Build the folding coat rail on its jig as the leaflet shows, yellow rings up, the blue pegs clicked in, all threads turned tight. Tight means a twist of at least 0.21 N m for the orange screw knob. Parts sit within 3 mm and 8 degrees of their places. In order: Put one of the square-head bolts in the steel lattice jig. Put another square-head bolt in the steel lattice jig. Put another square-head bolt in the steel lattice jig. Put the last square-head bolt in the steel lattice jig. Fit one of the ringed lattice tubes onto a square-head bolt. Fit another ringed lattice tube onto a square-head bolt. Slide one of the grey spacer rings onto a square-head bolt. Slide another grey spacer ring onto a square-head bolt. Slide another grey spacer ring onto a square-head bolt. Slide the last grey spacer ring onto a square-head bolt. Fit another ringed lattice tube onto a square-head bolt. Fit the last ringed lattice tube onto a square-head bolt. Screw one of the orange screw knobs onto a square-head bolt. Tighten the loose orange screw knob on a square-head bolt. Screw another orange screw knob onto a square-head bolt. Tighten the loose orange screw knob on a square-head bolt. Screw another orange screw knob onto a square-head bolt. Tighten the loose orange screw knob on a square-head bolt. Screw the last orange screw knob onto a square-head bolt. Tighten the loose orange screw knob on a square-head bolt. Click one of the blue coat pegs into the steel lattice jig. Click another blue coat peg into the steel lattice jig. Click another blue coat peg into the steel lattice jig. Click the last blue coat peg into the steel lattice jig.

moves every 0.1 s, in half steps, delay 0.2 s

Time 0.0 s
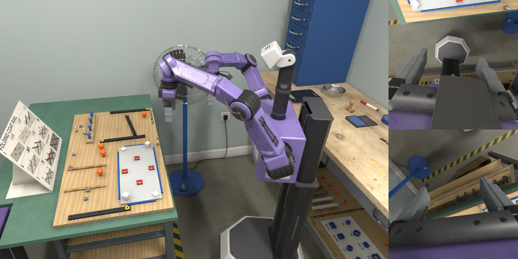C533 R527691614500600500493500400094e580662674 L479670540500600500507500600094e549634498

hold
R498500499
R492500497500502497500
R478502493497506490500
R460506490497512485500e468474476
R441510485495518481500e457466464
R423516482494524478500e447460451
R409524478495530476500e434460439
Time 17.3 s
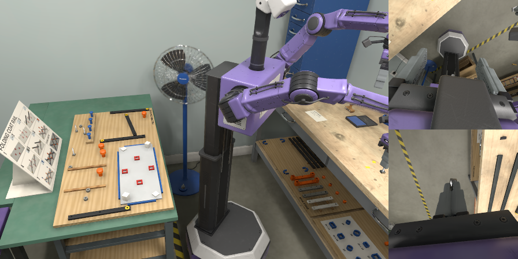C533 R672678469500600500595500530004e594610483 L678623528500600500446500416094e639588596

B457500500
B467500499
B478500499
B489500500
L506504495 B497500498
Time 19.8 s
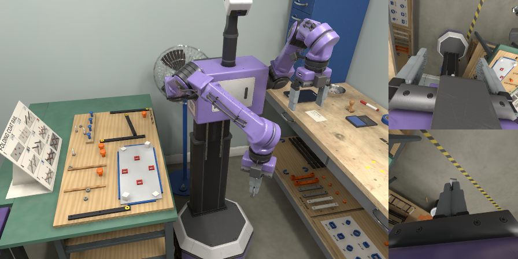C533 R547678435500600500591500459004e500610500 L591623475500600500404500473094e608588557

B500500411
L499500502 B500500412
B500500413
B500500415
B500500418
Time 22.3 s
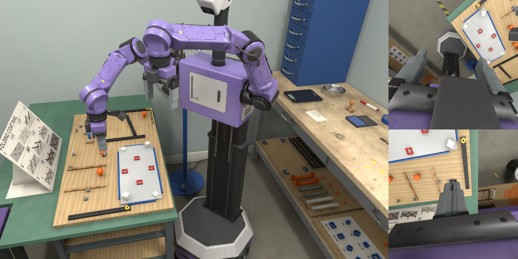C533 R419678488500600500524500403004e440610569 L477623479500600500419500559094e549588516

R530478533500534500500
R547484554500538500500
R566492578500544500500e507430573
R579504594501548498500e513428581
R579536594501552498500e515444569
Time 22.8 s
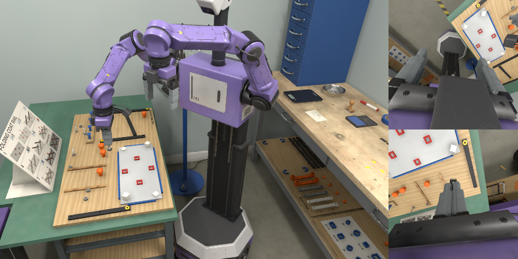C533 R423675493499600500507500400004e440604574 L477623479500600500419500559094e549588516

R571574582501554498500e511466544
R554608561501556498500e507490510
R538626542501558498500e503506482
R524636528500558500500e503522460
R517640521498556499500e504534445
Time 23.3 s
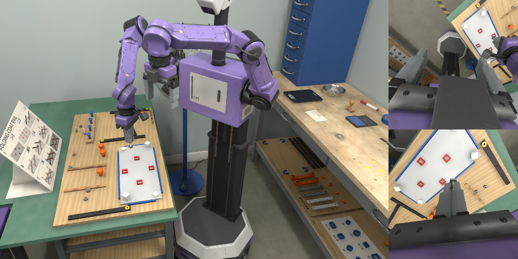C533 R440688513500600500464500407004e442593587 L477623479500600500419500559094e549588516

R512638514498554499500
R508634509498552499500
R506620505499548502500
R503602502499544502500
R500574500499538502500
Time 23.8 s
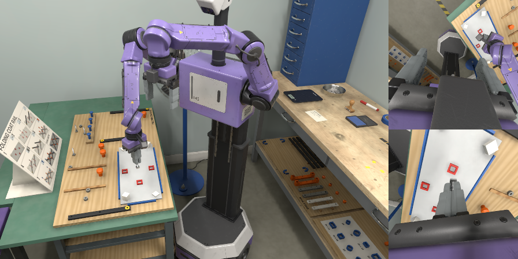C533 R443716517501600500431501428004e443601575 L477623479500600500419500559094e549588516

R500550500499532502500e495532476
R500526500500520500500e494518488
hold
R500502500498502499500
hold
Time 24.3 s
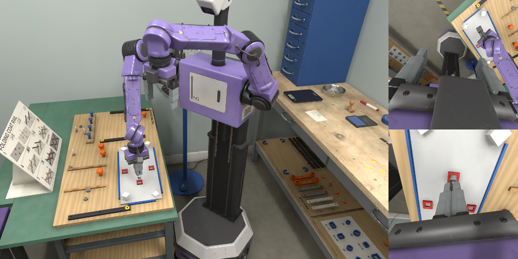C533 R444733517500600500413500450004e443610566 L477623479500600500419500559094e549588516

hold
R500510500
R499520502
R499526502
R500522500
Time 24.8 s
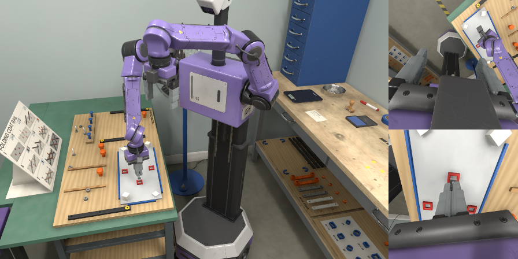C533 R444734517500600500413500451004e443610566 L477623479500600500419500559094e550587516

R500518500
R500512500
R500508500
hold
hold
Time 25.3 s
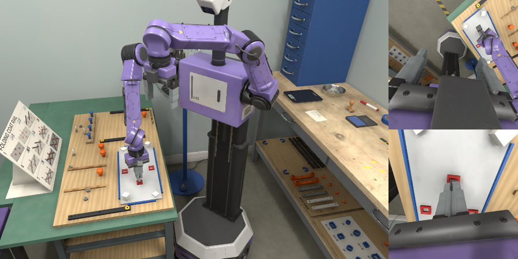C533 R443738517500600500413500451004e442613564 L477623479500600500419500559094e549587516

hold
hold
R500500500500500500522
hold
R500500500
hold
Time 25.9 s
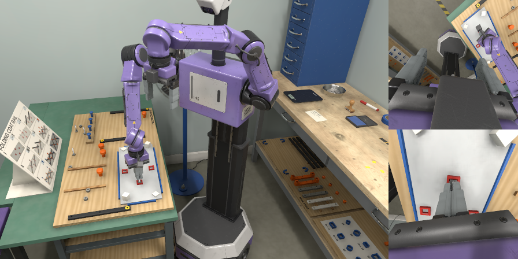C533 R443739517500600500413500451016e442614564 L477623479500600500419500559094e549587516

R500498500
R502492501
R502484501
R500472500
R496462502
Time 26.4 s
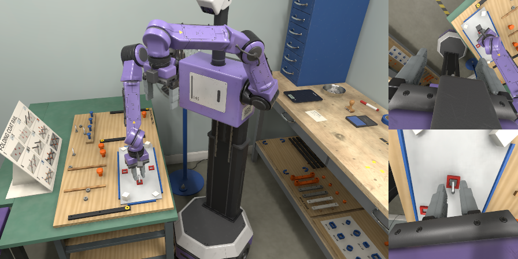C533 R443738517500600500413500451026e442614564 L477623479500600500419500559094e549587516

R477452513
R452452529e481464544
R414464550
R386482566
R367496577
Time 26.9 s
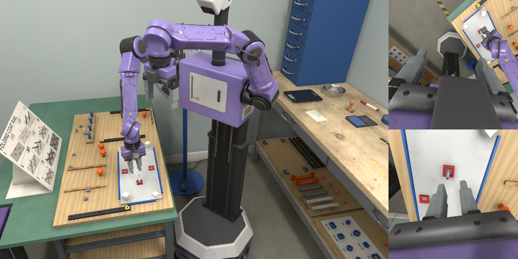C533 R438729520500600500413500450026e440608570 L477623479500600500419500559094e549587516

R362502581e438508574
R362502581e445512571
R363500579
R363498579
R362500581e452528569
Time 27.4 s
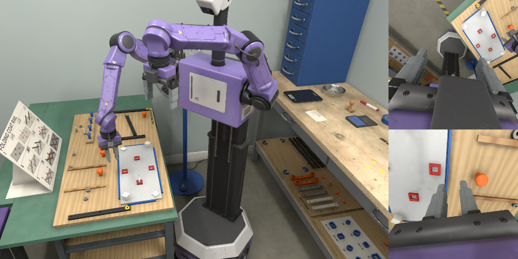C533 R408728537501600500413501451026e427608586 L477623479500600500419500559094e549588516

R362500581e460532562
R361500580e465536556
R363500579500500503500e465544552
R366500576e469548544
R380506571e471552531
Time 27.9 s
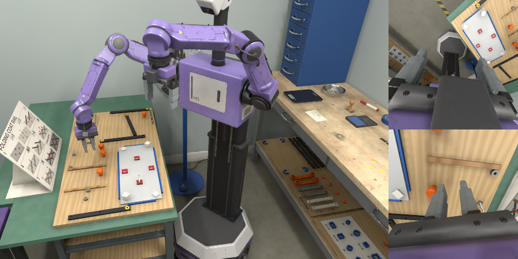C533 R377728555501600500413501451026e416614602 L477623479500600500419500559094e549588516

R397512559e477554517
R427524542
R455532523
R480526510
hold
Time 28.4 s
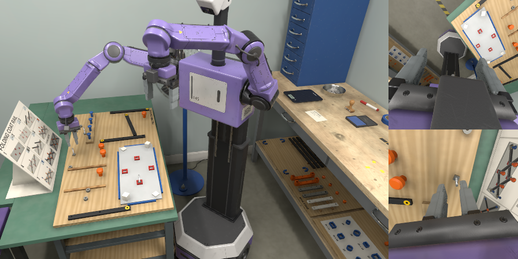C533 R354730568500600499413500451026e409626608 L477623479500600500419500559094e549588516

hold
hold
hold
R500508500
R500518500
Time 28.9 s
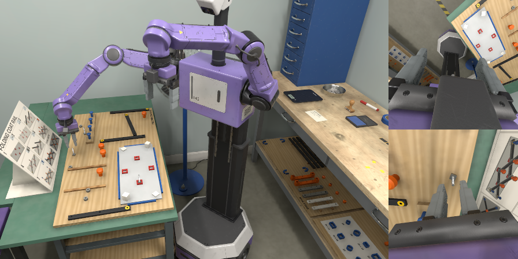C533 R352733569500600500413500451026e408630608 L477623479500600500419500559094e549588516

R500530500
R500536500
R502532501
R502522501
R501512498
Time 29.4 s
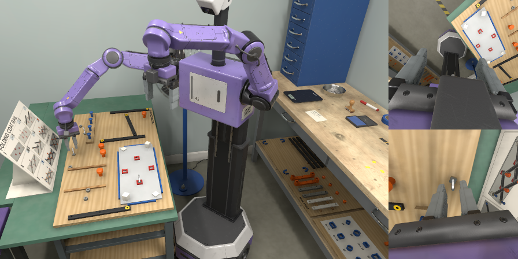C533 R352739569500600500413500451026e408633607 L477623479500600500419500559094e549588516

R500504500500500500474
hold
hold
hold
R500498500
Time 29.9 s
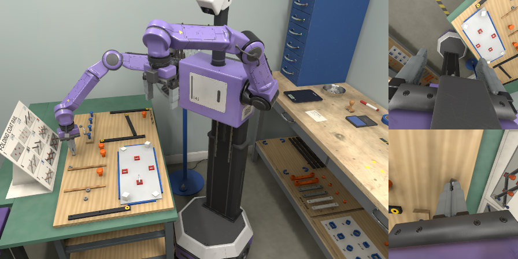C533 R352741569500600500413500451004e407635606 L477623479500600500419500559094e549588516

R500486500
R504468498
R515446494500498500500
R531432486500494500500e515438509
R563432470500492500500
R595442455501490498500
R622462443501490498500
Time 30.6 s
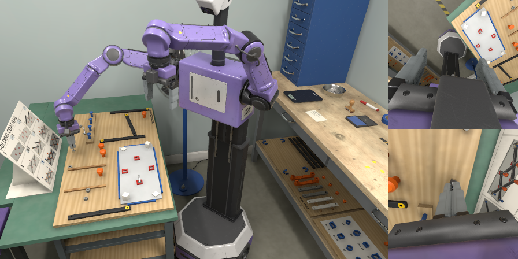C533 R353735568500600499413499450004e409628609 L477623479500600500419500559094e549588516

R634480437501488498500e535436474
R640492433501486498500e535446461
R640498433501486498500e537454452
R640500433500486500500e536460450
R638500435498486499500e538466444
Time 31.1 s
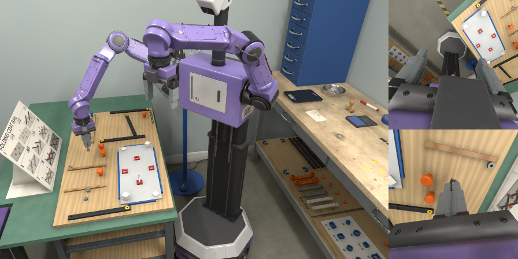C533 R379725556499600500418499442004e416612605 L477623479500600500419500559094e549588516

R637502434498486499500e540472438
R632508437500488497500e543482434
R614520447501488498500
R590532458500490500500
R556538473498490499500
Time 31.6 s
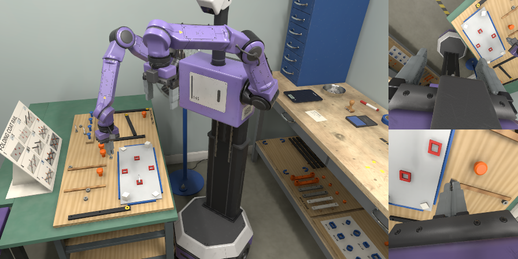C533 R410725542499600500425499434004e425605592 L477623479500600500419500559094e549587516

R531540486498492499500
R512526494
hold
hold
hold
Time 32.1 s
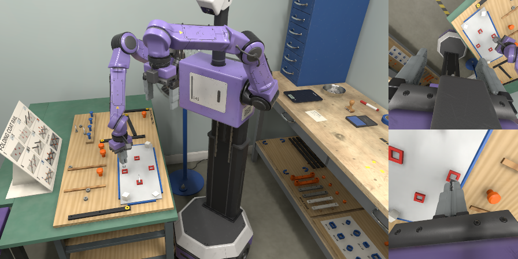C533 R423733536500600500430500429004e429608582 L477623479500600500419500559094e549588516

R500512500
R499522502
R499528502
R497524500
R498518499
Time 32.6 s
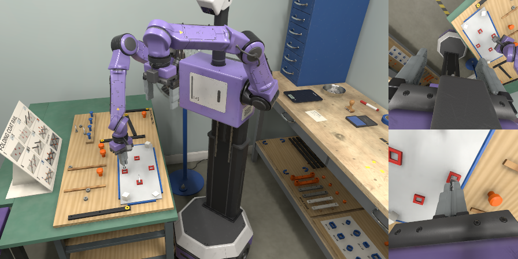C533 R423734536500600500430500429004e428609581 L477623479500600500419500559094e549588516

R500514500
hold
hold
hold
hold
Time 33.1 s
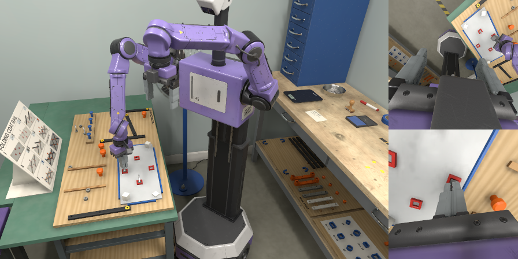C533 R423739536500600500430500429004e428612579 L477623479500600500419500559094e549588516

hold
R500500500500500500522
hold
hold
hold
R500496500
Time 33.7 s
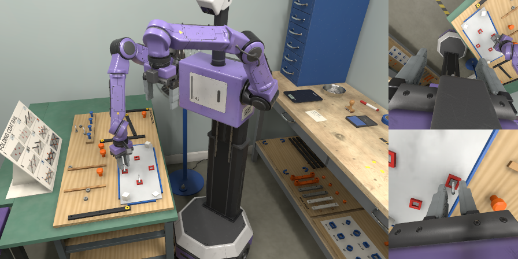C533 R423739536500600500430500429026e428612579 L477623479500600500419500559094e549588516

R500488500
R500478500
R502466501e507476513
R493458510e506470525
R476450525
R451458551
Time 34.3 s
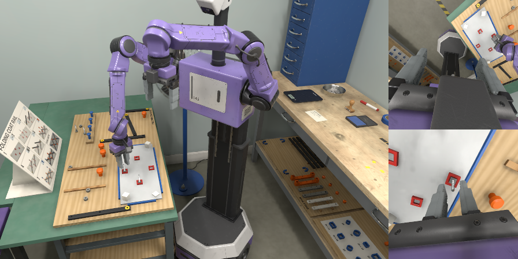C533 R423736536500600500430500429026e428610581 L477623479500600500419500559094e549588516

R429474576
R408490596e464494586
R401498606e466502587
R398500606e470506588
R401500606e473514588
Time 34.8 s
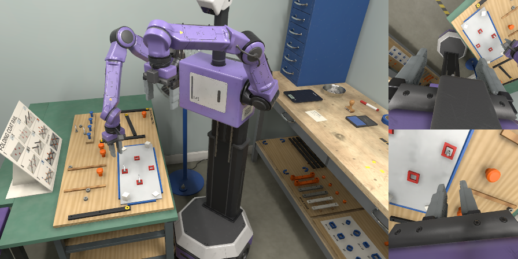C533 R414728545500600499430500429026e424605596 L477623479500600500419500559094e549588516

R400500604e477518586
R398500606e481520584
R397500608502502501500e485524579
R397500608e487528573
R398500606e488532564
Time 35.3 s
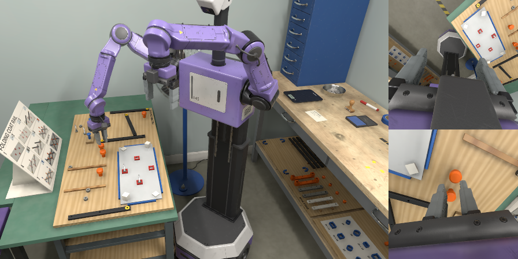C533 R389728571500600499430500429026e418608616 L477623479500600500419500559094e549588516

R398500606e489536560
R398500606e490540553
R398500606e489544544
R398500606e486550537
R398500606e484556528
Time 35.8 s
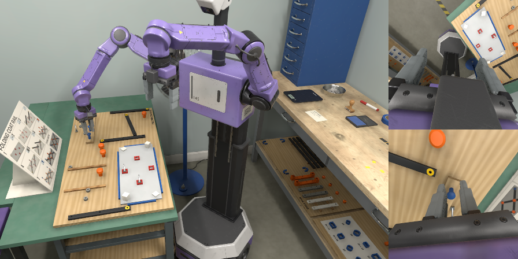C533 R366728595500600499429500429026e415615631 L477623479500600500419500559094e549588516

R403504600
R416508587
R434518566
R457528543
R476528525
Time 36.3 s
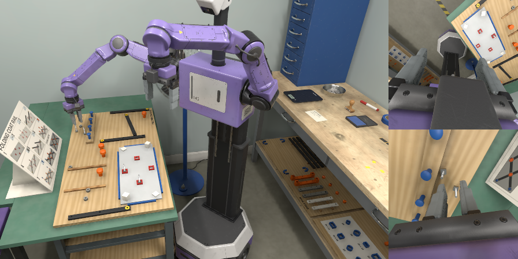C533 R345729615501600499429500429026e411629638 L477623479500600500419500559094e549588516

hold
hold
hold
R501500498
hold
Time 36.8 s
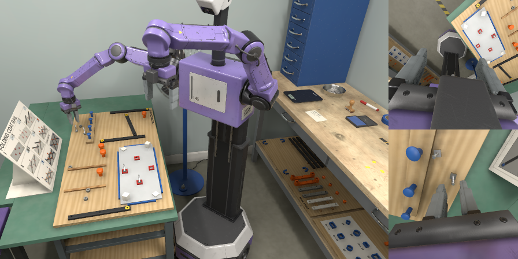C533 R338733623500600500429500429026e409636637 L477623479500600500419500559094e549588516

R500506500
R500512500
R500522500
R501532498
R503536500
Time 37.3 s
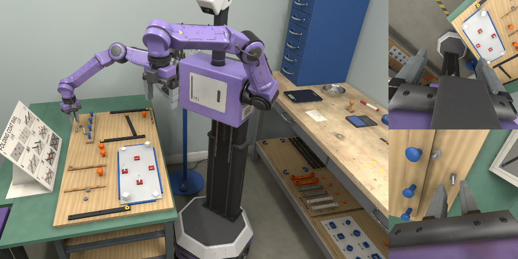C533 R338734623500600500429500429026e409637637 L477623479500600500419500559094e549588516

R503530500
R502518501
hold
R500502500500500500474
hold
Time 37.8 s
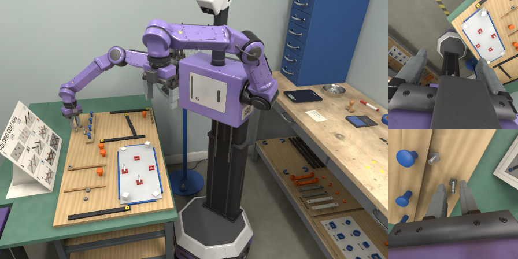C533 R338741623500600500429500429026e408641636 L477623479500600500419500559094e549588516

hold
hold
R500490500
R502476501
R506454495e509464512
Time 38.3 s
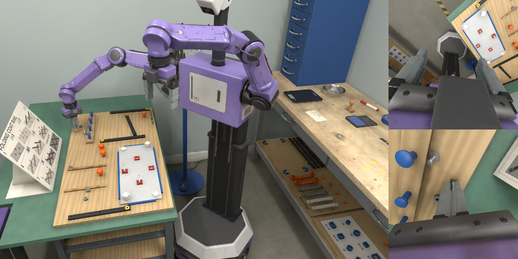C533 R338741623500600500429500429004e408641635 L477623479500600500419500559094e549588516

R516436489500502500500e517444518
R538424474e523422520
R568426454e532404517
R598440439501502498500e539392502
R616460428501504498500e539394479
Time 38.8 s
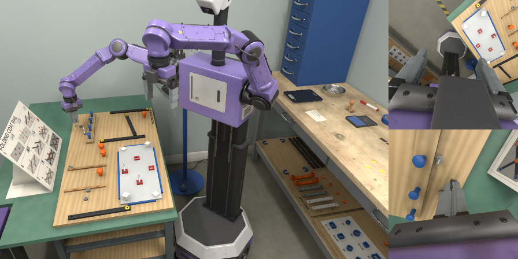C533 R342729620499600500429499430004e410632639 L477623479500600500419500559094e549588516

R623478423e538406466
R626490418500504497500e534422463
R626496418500504497500e532434462
R627500416498504499500e529442456
R627500416498504499500e527450448
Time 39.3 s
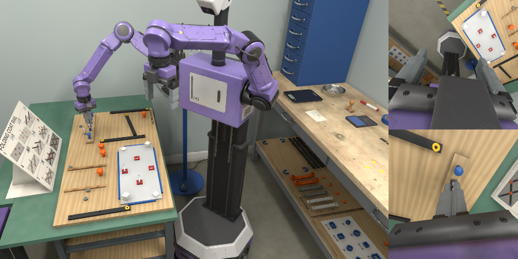C533 R367722604499600500427500432004e419610635 L477623479500600500419500559094e549588516

R627500416e528454441
R626500415500504497500e528460434
R626500415e529464426
R626502415498504499500e530468422
R627502416e531472420
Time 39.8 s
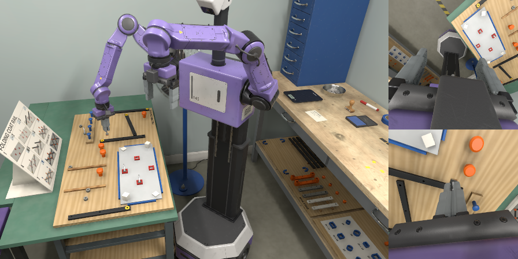C533 R395722586499600500425500434004e426598623 L477623479500600500419500559094e549588517

R626506418498502499500e534480413
R625514419500502497500e538488401
R612528427e537502392
R592542439500502497500e529516394
R563550458498502499500e518526408
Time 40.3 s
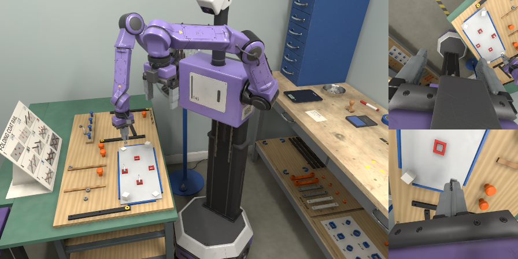C533 R423723568499600500423500436004e434592604 L477623479500600500419500559094e549587516

R538550476498502499500
R519538489
R507520498
hold
hold
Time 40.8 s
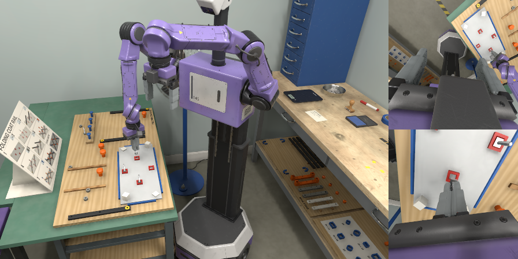C533 R433733561500600500423500437004e439596584 L477623479500600500419500559094e549587517

hold
R500512500500502500500
R500524500
R500530500
R502526501
